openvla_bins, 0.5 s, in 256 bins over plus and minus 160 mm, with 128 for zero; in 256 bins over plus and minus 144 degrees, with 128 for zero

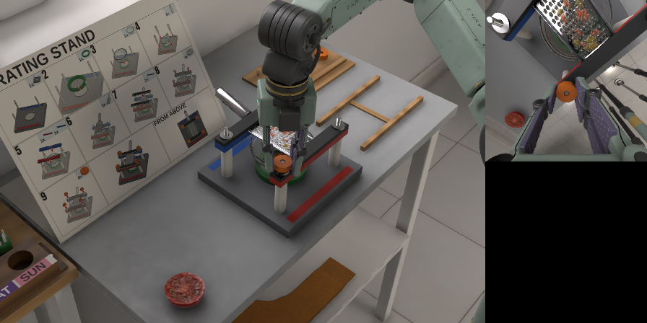R 65 -3 1091, 0 73 68, 100 -5 6, 29. Base. Camera 882, 0 -73 -68

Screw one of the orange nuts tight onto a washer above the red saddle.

128 128 128 128 130 130 45 128 128 128
